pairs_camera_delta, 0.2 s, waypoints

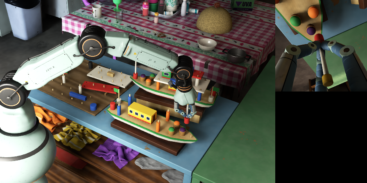R 209 94 1518, 15 73 67, 98 -19 -1, 2, tips 0 -9 146, 7 4 146, -9 5 146. Base. Camera 1124, 3 -82 -57

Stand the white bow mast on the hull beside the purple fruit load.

position x=+18 y=+29 z=-4 rotation rx=-0.4 ry=+1.4 rz=+0.6 grip=-2 thumb thumb_x=+0 thumb_y=+8 thumb_z=-4 index index_x=-11 index_y=-6 index_z=-6 middle middle_x=+10 middle_y=-7 middle_z=-6 | base forward=+0 left=+0 turn_left=+0.0
